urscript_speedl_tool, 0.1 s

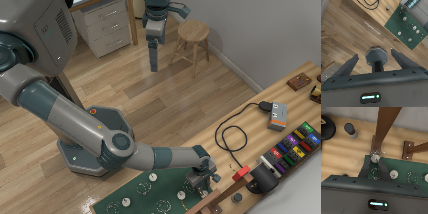R 195 1078 208, 20 93 -29, -83 0 -56, 30. L -12 595 585, 0 100 0, -19 0 -98, 128. Camera 1849, 0 86 52, 100 1 0

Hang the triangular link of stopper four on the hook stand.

speedl(in_tool([0.000, 0.000, 0.000, 0.00, 0.00, 0.00]), a=5) # right
rq_move(194) # right
speedl(in_tool([0.000, 0.000, 0.000, 0.00, 0.00, 0.00]), a=5) # left
rq_move(0) # left
